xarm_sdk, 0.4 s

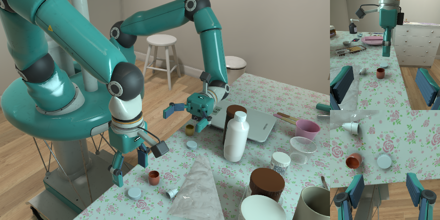R 509 -269 77, 0 0 -100, -6 -100 0, 69. L 517 -75 114, 0 -100 0, -100 0 0, 96. Camera 841 -608 543, -49 69 -53, 81 58 2
right.set_servo_cartesian([508.5, -269.5, 76.9, 179.9, 0.0, -3.7])
right.set_gripper_position(612)
left.set_servo_cartesian([516.7, -74.7, 113.8, 151.1, -89.8, -61.2])
left.set_gripper_position(850)

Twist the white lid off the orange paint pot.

right.set_servo_cartesian([496.5, -268.8, 124.7, 179.9, 0.0, -3.7])
right.set_gripper_position(848)
left.set_servo_cartesian([516.8, -74.7, 113.6, 152.5, -89.8, -62.5])
